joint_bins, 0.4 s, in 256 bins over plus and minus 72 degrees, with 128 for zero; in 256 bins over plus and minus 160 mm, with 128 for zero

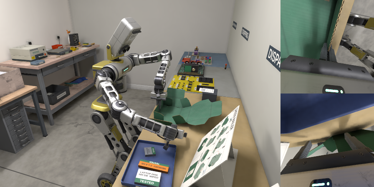R joints 67 43 -78 46 138 -81 80, 542 -243 852, -1 83 -55, -100 0 2, 110. L joints 102 12 -114 105 96 -67 0, 366 0 861, 1 0 -100, -100 0 -1, 3. Torso joints 374. Base. Camera 700 -1183 1538, -34 84 -42, 93 37 -2

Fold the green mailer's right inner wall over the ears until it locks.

127 118 130 125 127 134 133 254 128 128 128 128 128 128 128 0 128 128 128 128
